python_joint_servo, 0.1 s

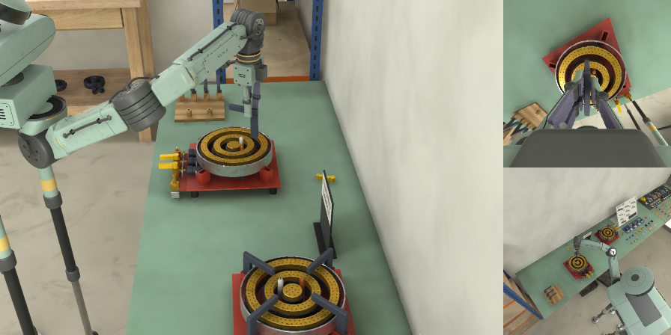R joints 21 119 -82 77 116 -103 75, 727 209 218, 0 0 -100, -24 -97 0, 10. Torso joints 619. Base. Camera 1027 -1223 1005, -17 81 -56, 98 19 -1
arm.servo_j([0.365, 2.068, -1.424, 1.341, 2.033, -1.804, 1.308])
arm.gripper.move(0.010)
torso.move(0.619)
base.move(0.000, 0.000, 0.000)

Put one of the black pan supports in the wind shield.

arm.servo_j([0.407, 2.064, -1.469, 1.265, 2.020, -1.799, 1.396])
arm.gripper.move(0.000)
